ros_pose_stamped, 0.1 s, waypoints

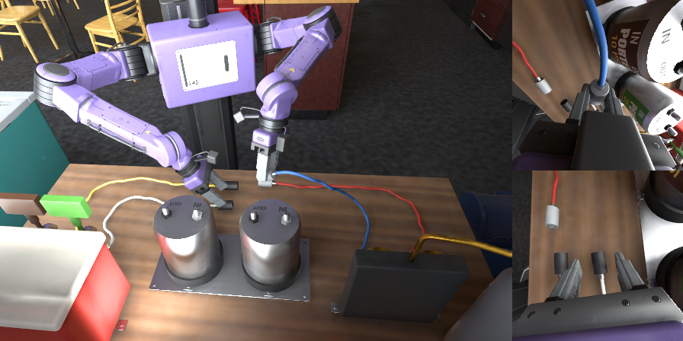R 526 -82 827, 18 52 -84, 95 -32 0, 56. L 611 30 949, 20 -22 -96, 56 -77 29, 28. Base. Camera 1197 -170 1543, -70 21 -69, 32 95 -4
right_pose: {position: {x: 0.5256, y: -0.0821, z: 0.8266}, orientation: {x: -0.779, y: -0.558, z: -0.232, w: 0.167}}
right_gripper: {position: 0.0562}
left_pose: {position: {x: 0.6107, y: 0.0305, z: 0.9492}, orientation: {x: 0.940, y: 0.308, z: 0.060, w: 0.134}}
left_gripper: {position: 0.0278}
base: {forward: 0.0000, left: 0.0000, turn_left: 0.000}

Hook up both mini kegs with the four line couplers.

right_pose: {position: {x: 0.5256, y: -0.0818, z: 0.8268}, orientation: {x: -0.779, y: -0.558, z: -0.234, w: 0.166}}
right_gripper: {position: 0.0560}
left_pose: {position: {x: 0.6342, y: 0.0350, z: 0.9804}, orientation: {x: 0.955, y: 0.216, z: 0.160, w: 0.122}}
left_gripper: {position: 0.0179}
base: {forward: -0.0002, left: 0.0000, turn_left: 0.000}
